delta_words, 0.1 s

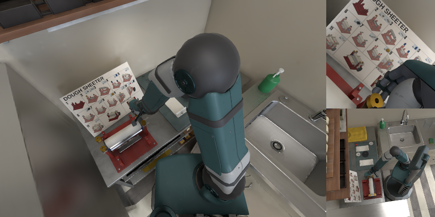R -140 670 383, -2 100 1, -65 -2 76, 20, tips 14 29 124, 24 64 126, 6 64 125. Base. Camera 856, 0 85 53, 100 0 0

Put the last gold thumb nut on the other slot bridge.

R down 3 tipaway 0 close 15t501505499i499498499m500497499 B500500500
